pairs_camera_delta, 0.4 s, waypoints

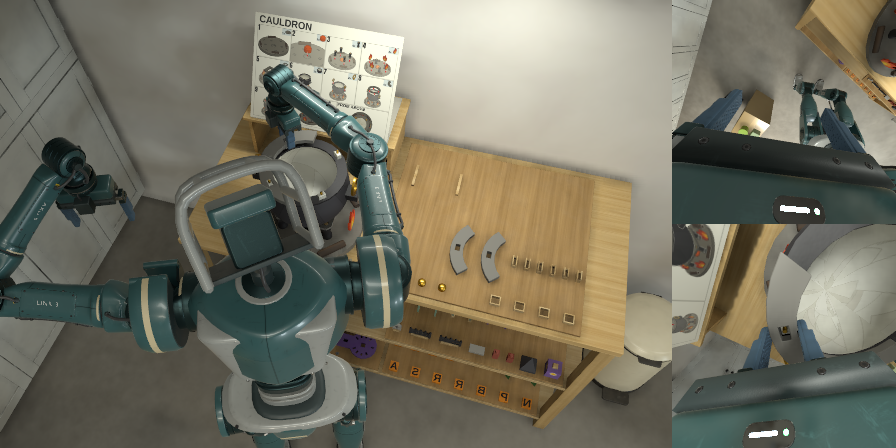R -132 -231 1597, 2 55 84, 48 73 -49, 36. L -514 -14 1307, 4 55 84, 99 -11 3, 110. Base. Camera 1469, -4 -55 -84

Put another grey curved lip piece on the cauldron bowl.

R: position x=+0 y=+6 z=+9 grip=-36 | L: position x=+0 y=+0 z=+0
